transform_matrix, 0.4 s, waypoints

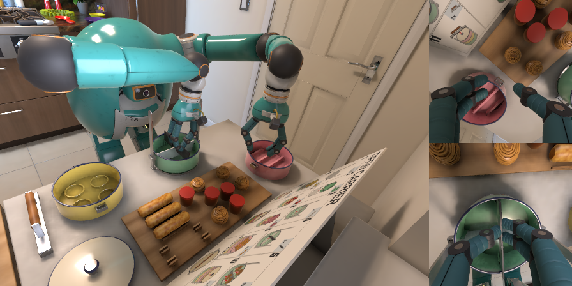R 406 -5 875, 0 -14 -99, 1 -99 14, 0, tips 0 -6 145, 12 7 146, -12 7 146. L 590 132 930, 1 0 -100, -75 -66 -1, 37, tips 0 28 145, 12 -27 147, -12 -26 147. Camera 862 -325 1283, -58 58 -57, 64 76 12
right matrix: 1.000 0.007 0.003 0.406 0.007 -0.991 -0.136 -0.005 0.002 0.137 -0.991 0.875; gripper: 0.000; thumb: 0.000 -0.006 0.145; index: 0.012 0.007 0.146; middle: -0.012 0.007 0.146
left matrix: 0.657 -0.754 0.010 0.590 -0.754 -0.657 0.000 0.132 0.006 -0.008 -1.000 0.930; gripper: 0.037; thumb: 0.000 0.028 0.145; index: 0.012 -0.027 0.147; middle: -0.012 -0.026 0.147

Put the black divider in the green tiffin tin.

right matrix: 1.000 0.007 0.004 0.406 0.007 -0.991 -0.137 -0.005 0.003 0.137 -0.991 0.872; thumb: 0.000 0.023 0.126; index: 0.012 -0.017 0.132; middle: -0.012 -0.019 0.130
left matrix: 0.657 -0.754 0.010 0.590 -0.754 -0.657 0.000 0.132 0.007 -0.008 -1.000 0.930; gripper: 0.038; thumb: 0.000 0.028 0.146; middle: -0.012 -0.027 0.147
